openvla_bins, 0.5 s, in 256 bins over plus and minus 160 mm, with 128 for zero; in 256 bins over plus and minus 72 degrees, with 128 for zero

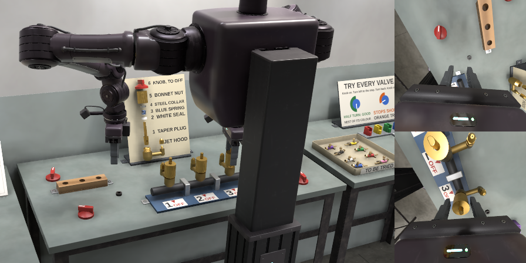R 113 88 1797, -6 92 40, -21 -40 89, 48. L -251 79 1646, -6 92 40, -6 -40 91, 32. Base. Camera 896, 6 -92 -40

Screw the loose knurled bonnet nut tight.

128 128 128 135 32 86 111 128 128 128 128 128 128 74 128 128 128
